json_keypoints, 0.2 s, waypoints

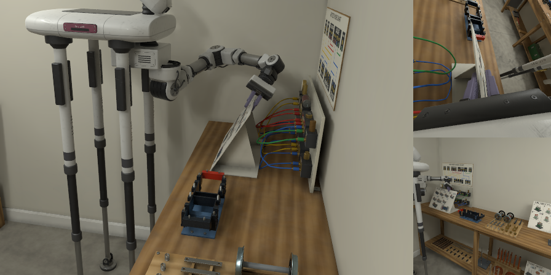R 615 -68 257, -38 -64 -67, -87 -1 50, 17. Base. Camera 688 -1588 717, -15 92 -37, 98 17 4
{"arm": {"points": [659.9, 8.6, 338.0, 630.5, -67.5, 248.1, 598.7, -68.0, 266.5]}, "base": [0.0, 0.0, 0.000]}

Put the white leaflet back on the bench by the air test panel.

{"arm": {"points": [640.3, 9.6, 337.9, 610.6, -66.5, 248.2, 578.9, -67.0, 266.6]}, "base": [0.0, -0.1, 0.000]}
